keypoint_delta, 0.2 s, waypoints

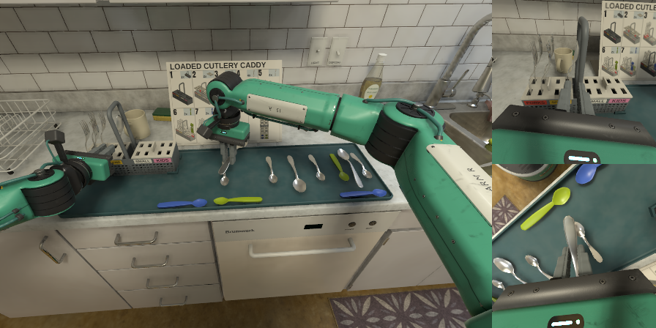R -49 432 514, -1 100 -1, -93 0 36, 13. L -383 385 499, 0 23 97, 99 14 -3, 11. Base. Head -3 41. Camera 1446, 0 66 75, 100 0 0

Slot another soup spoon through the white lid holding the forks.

R486470501488500494508500503 L531500483513490501508475506 B500500500
